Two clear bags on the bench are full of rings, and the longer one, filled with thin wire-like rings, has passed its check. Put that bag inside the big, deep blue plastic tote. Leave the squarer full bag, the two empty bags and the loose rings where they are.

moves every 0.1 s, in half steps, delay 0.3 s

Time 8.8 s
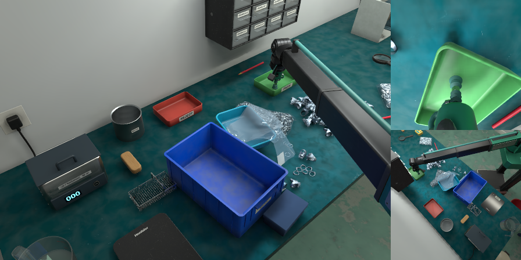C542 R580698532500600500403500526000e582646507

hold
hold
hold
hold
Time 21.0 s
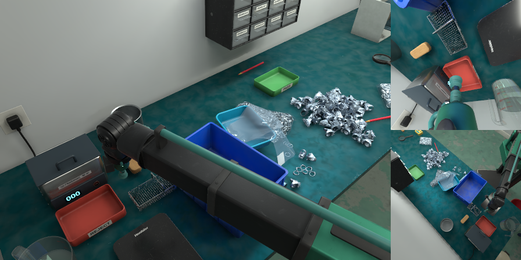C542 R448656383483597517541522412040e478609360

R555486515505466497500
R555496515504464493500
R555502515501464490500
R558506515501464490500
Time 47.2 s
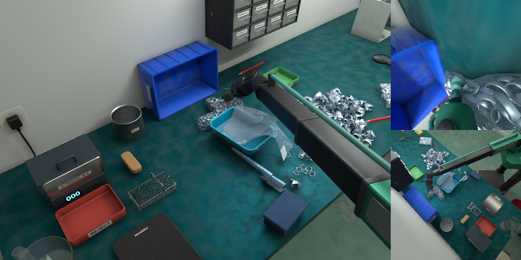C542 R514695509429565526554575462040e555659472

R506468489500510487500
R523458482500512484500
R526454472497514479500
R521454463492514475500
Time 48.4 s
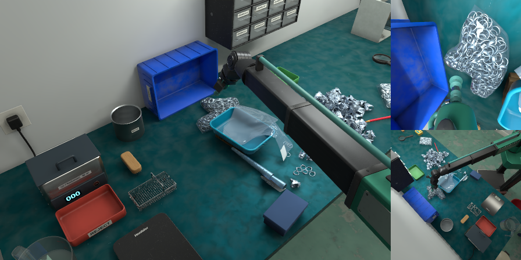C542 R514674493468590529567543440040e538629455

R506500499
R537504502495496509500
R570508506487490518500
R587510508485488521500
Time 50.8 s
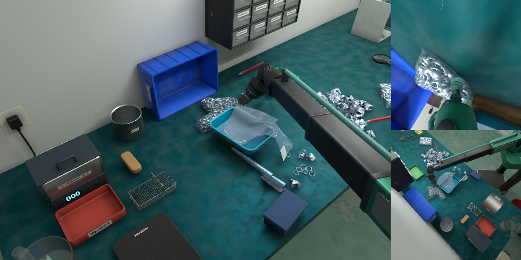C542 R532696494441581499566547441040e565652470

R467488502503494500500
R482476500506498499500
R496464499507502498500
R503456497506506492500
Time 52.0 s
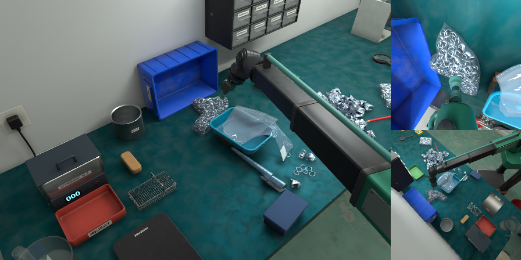C542 R519678492459590513570540441040e546632462

hold
R498500499
hold
hold
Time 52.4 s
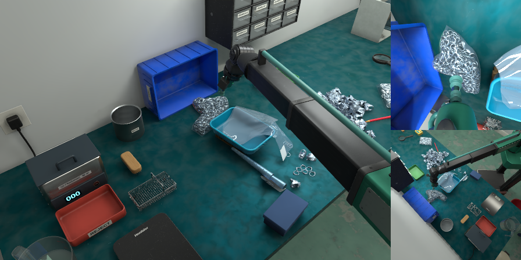C542 R518674492467593518570536438040e542628459

hold
R503500500498502499500
R515510497493508489500
R526520493487516478500
R532526493485520474500
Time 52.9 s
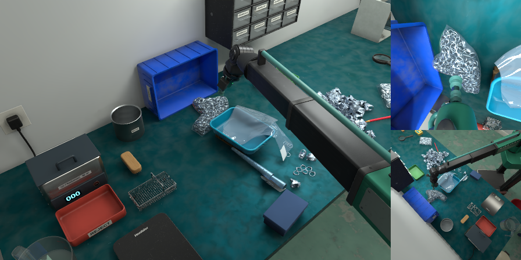C542 R518674491467593518570536438040e542628459

R532528493485520474500
R526530493485516477500
R521534494487514481500
R512540495492510488500
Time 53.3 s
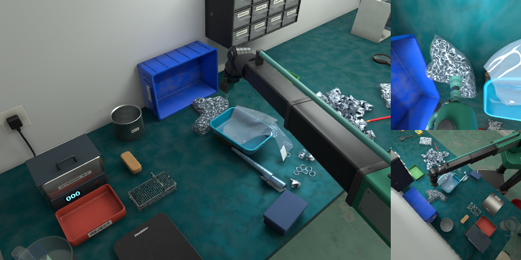C542 R522677490481597513567522429040e540629461

R507544495495506493500
R501546496498504496500
R499544494497502497500
R492534488497500497500
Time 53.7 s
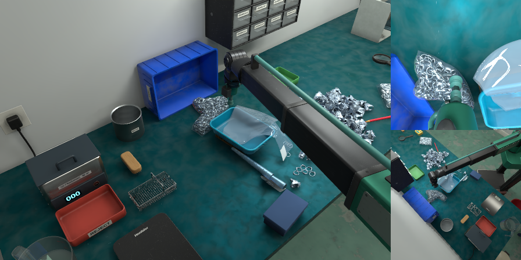C542 R527685489495600505561507421040e538635463

R486522483497498497500
R478510476497496497500
R473504473497496497500
R469502472498496499500
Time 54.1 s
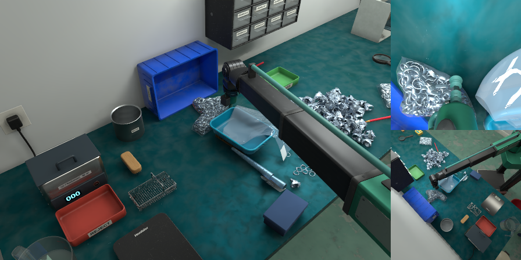C542 R526695487498600502560503420040e535644462

R466502472498494499500
R464502475500494500500
R464500481500494503500
R461500491505496507500
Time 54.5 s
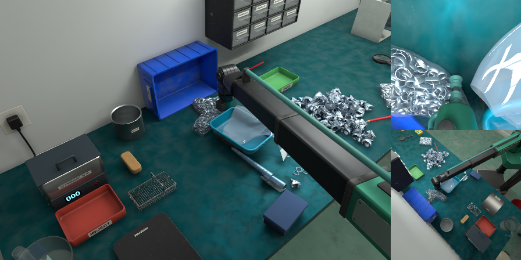C542 R522696482500600501562501421040e531644458

R457500501509496510500
R457498511516496516500
R458498519522496518500
R459498528525494520500
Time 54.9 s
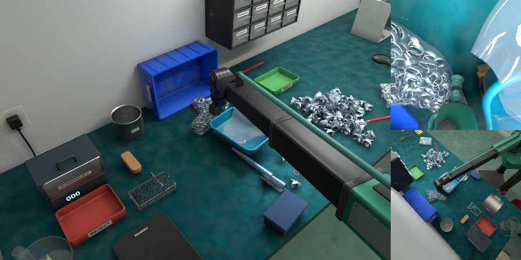C542 R513696478497600503565504424040e524644453

R461500535526492522500
R461500538528490523500
R462498539529490524500
R463498542529492524500
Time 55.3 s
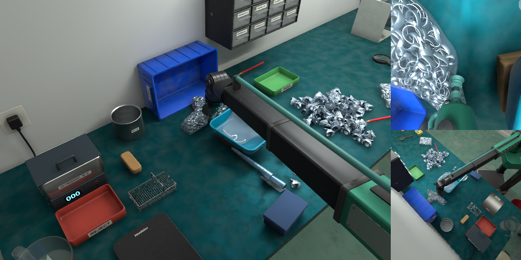C542 R505696482484597518566524429040e523646450

R464498543528494523500
R467496543527494520500
R467496543527496520500
R467492543525498520500
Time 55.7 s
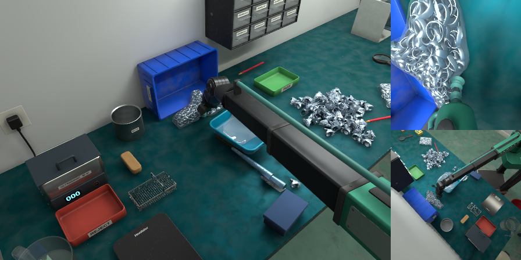C542 R498696488468589534564546439040e524649450

R466492544520500519500
R469494544516500516500
R468496541514500512500
R471496538511500509500
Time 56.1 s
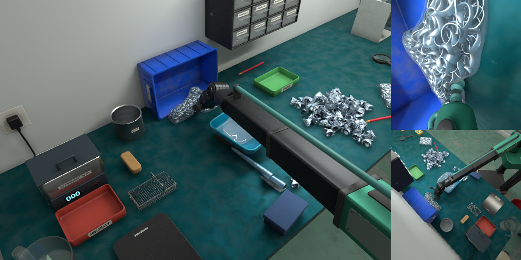C542 R492695496455575548558566451040e524654451

R471496535508500506500
R473498532505500504500
R476498529503500503500
R477498530503500503500
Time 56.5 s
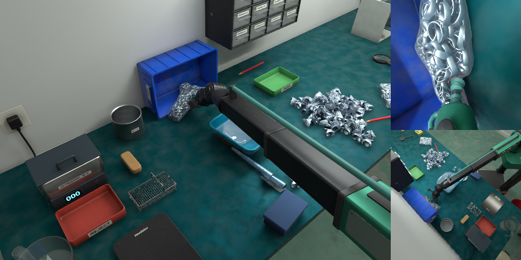C542 R486694505448565556551576459040e520658457

R478498529
R487494518
R499490504
R516482484498500499500
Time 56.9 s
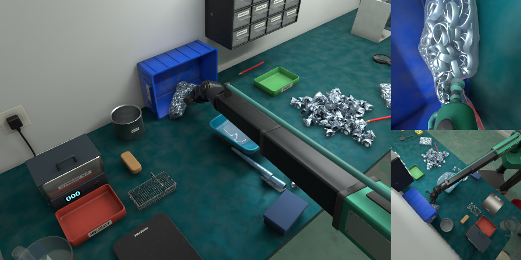C542 R481693510447563557549577460040e517658461

R527474468495500496500
R532468459492500494500
R535462451491500492500
R536456447487498487500
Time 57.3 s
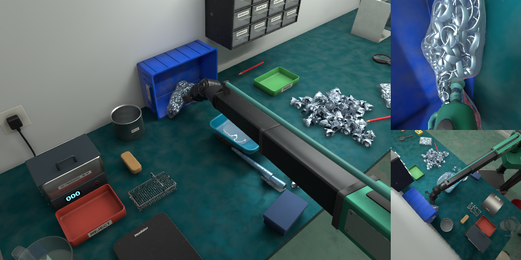C542 R482691509447563557549577460040e518656460

R533448444483498483500
R529440443481498482500
R526444446481498482500
R517464467487498487500
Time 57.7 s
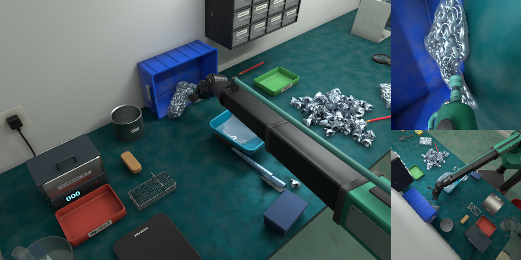C542 R490682498453572550556569454040e524641450

R505490491
hold
hold
R482522485502498504500
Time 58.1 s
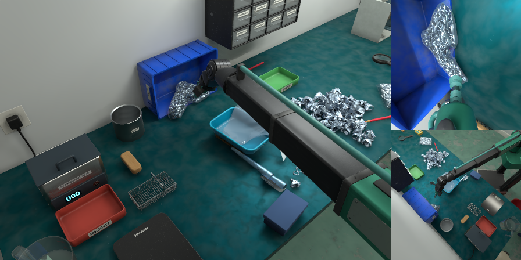C542 R495673489460582542563558448040e524631446

R463548469506496508500
R460556467508494509500
R466554472508494506500
R473554480508496506500
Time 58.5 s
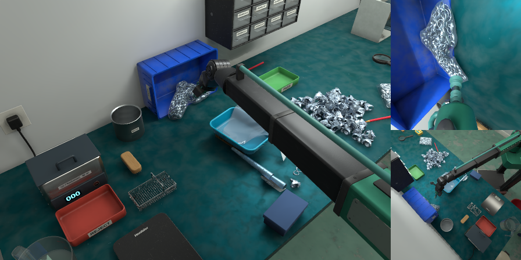C542 R492676487458581542563559449040e522637443

R481554489506498508500
R484544500506498508500
R484536507506498508500
R476522516506500508500
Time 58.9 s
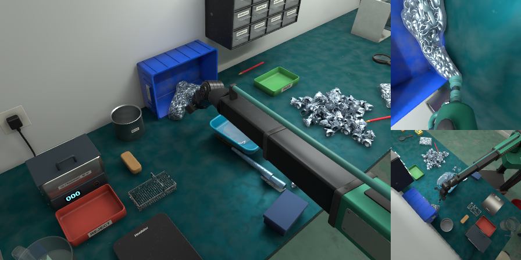C542 R485688481452575545561565455040e519649437

R471512525506500508500
R469502531508500506500
R469496531508500506500
R469494531505500507500
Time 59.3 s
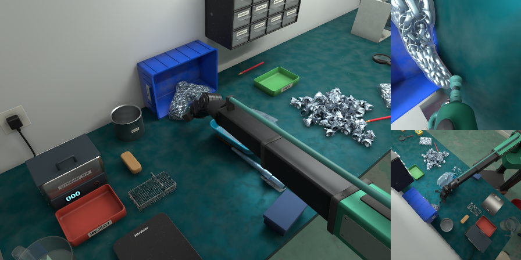C542 R480695484448570548557571459040e516657439

R470494533505500507500
R473496532
R473498532502502501500
R477498530502502501500
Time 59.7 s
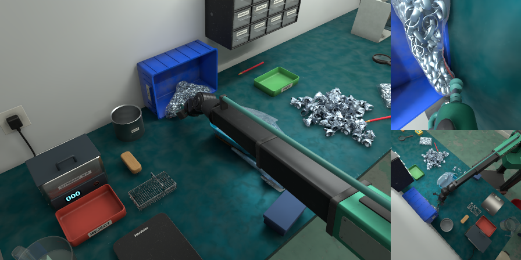C542 R475694489445566551554575462040e513658443

R478498529
R478498529502500501500
R478498529503500503500
R483498527
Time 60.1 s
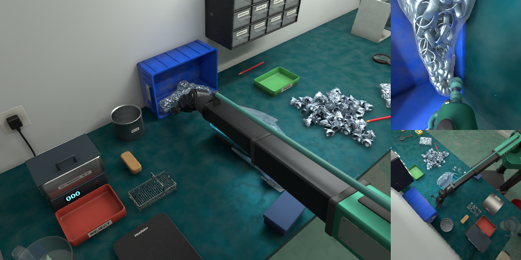C542 R469694496444564553552577463040e508658449

R486496523
R499492507
R516486493
R535480477498502499500
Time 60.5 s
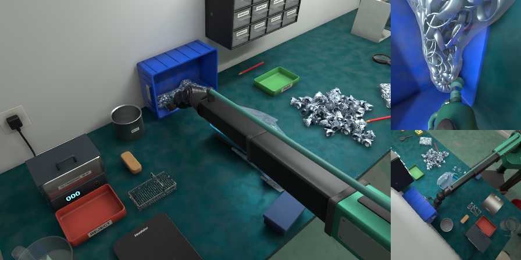C542 R464693502443562554551578464040e503658455

R547476469497502497500
R558476471497502497500
R566478480495504496500
R579482493495506496500
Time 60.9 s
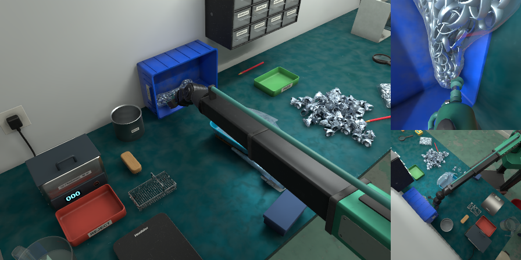C542 R467690501444563554551578463040e506656453

R589484506495508496500
R589492512495508496500
R584500518495508496500
R569514521497506497500
